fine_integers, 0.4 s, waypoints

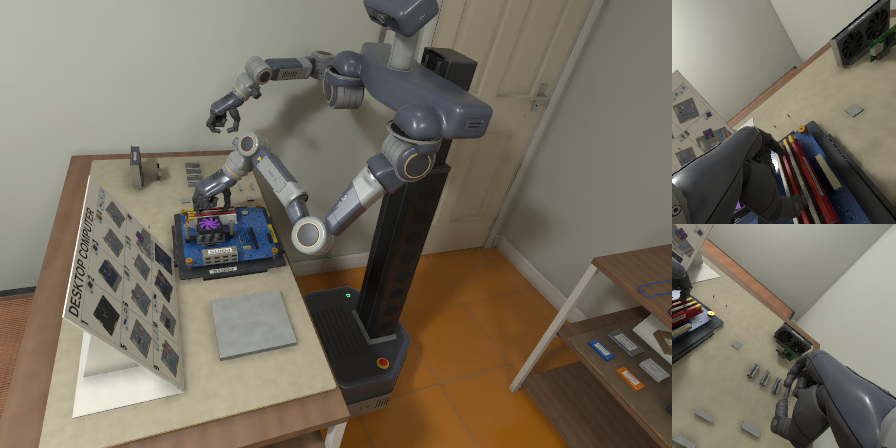R 429 -352 184, 0 0 -100, 100 0 0, 9, tips 17 30 107, 18 65 108, 7 43 74, -10 41 66, -21 39 59. L 506 -62 83, 1 -2 -100, -100 1 -1, 40, tips 15 -9 124, 15 -84 125, 6 -44 74, -10 -40 66, -21 -39 60. Base. Camera 601 965 797, -35 -73 -58, -93 34 14
42852,-35190,18359,22216,22208,56,870,1712,3017,10654,1777,6465,10799,668,4309,7427,-979,4059,6578,-2107,3942,5916,50556,-6198,8346,22068,-22314,290,3963,1542,-933,12362,1486,-8440,12527,603,-4352,7442,-988,-4009,6626,-2093,-3930,5972,0,0,0

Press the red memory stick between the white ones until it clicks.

43137,-35242,18256,22228,22216,17,889,1716,3009,10655,1825,6528,10789,668,4312,7440,-983,4058,6554,-2156,3946,5829,50561,-5995,7983,22127,-22347,-19,3973,1448,-917,12462,1496,-8481,12534,592,-4391,7390,-995,-4012,6555,-2128,-3935,5938,4,1,2
